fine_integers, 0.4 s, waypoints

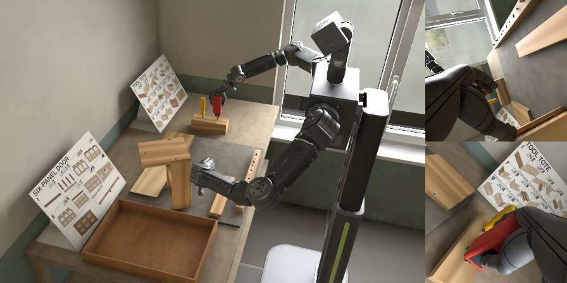R 597 -386 991, 0 -1 -100, 100 6 0, 35, tips 14 16 105, 21 64 105, 3 64 105, -10 63 102, -23 61 92. L 518 164 1000, 65 -50 -57, 64 77 6, 65, tips 12 -1 105, 17 -78 105, 4 -78 105, -11 -78 102, -23 -79 90. Base. Camera 96 1470 2134, 22 -78 -58, -96 -28 2
59663,-38628,99136,21530,22856,-112,3518,1386,1613,10459,2074,6404,10513,349,6378,10528,-1035,6277,10190,-2320,6079,9198,51773,16450,99950,7727,20555,-3296,6494,1249,-54,10469,1724,-7808,10521,350,-7808,10524,-1054,-7843,10195,-2349,-7946,9008,0,0,0

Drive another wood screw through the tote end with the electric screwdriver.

59730,-38646,102330,21525,22859,-44,2094,2003,6680,7400,1725,3500,9548,370,4578,9951,-1006,5608,10053,-2312,6064,9197,51810,16445,99929,7716,20563,-3353,6482,1241,-111,10432,1746,-7781,10516,364,-7783,10532,-1011,-7836,10254,-2346,-7893,8981,62,21,4
